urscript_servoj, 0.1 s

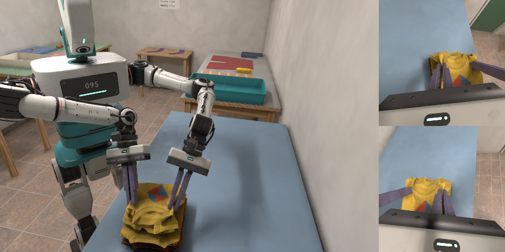R joints 106 5 -113 100 69 -84 147, 520 -30 123, 56 -23 -80, -67 -69 -27, 4. L joints 83 34 -85 78 101 -56 -1, 610 63 123, 24 -55 -80, -67 -69 27, 6. Torso joints 357. Base. Camera 1051 -219 691, -70 52 -49, 59 81 3
servoj([1.8521, 0.0848, -1.9636, 1.7391, 1.1994, -1.4612, 2.5626]) # right
rq_move(247) # right
servoj([1.4573, 0.5941, -1.4922, 1.3589, 1.7619, -0.9744, -0.0140]) # left
rq_move(242) # left
set_torso([0.357])
set_base([0.000, 0.000, 0.0000])

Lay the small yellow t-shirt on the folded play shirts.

servoj([1.8472, 0.0907, -1.9622, 1.7333, 1.2026, -1.4543, 2.5539]) # right
rq_move(255) # right
servoj([1.4558, 0.5831, -1.4942, 1.3465, 1.7605, -0.9772, -0.0155]) # left
rq_move(243) # left
set_base([0.000, 0.000, 0.0003])
